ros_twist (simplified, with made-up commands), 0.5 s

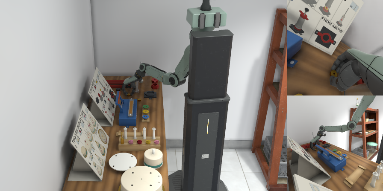R 551 430 24, 0 0 -100, 36 93 0, 20, tips 20 39 146, 30 78 149, 8 78 148, -13 48 78. Base. Camera -1984 664 1388, 87 -12 -48, -14 -99 0

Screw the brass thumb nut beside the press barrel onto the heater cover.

twist: {linear: {x: 0.000, y: 0.001, z: -0.003}, angular: {x: 0.00, y: 0.00, z: 0.00}}
gripper: {position: 0.001}
thumb: {thumb_x: 0.012, thumb_y: 0.099, thumb_z: -0.040}
index: {index_x: -0.005, index_y: -0.051, index_z: -0.018}
middle: {middle_x: -0.002, middle_y: -0.052, middle_z: -0.023}
ring: {ring_x: 0.000, ring_y: 0.000, ring_z: -0.007}
cmd_vel: {linear: {x: 0.000, y: 0.000}, angular: {z: 0.000}}
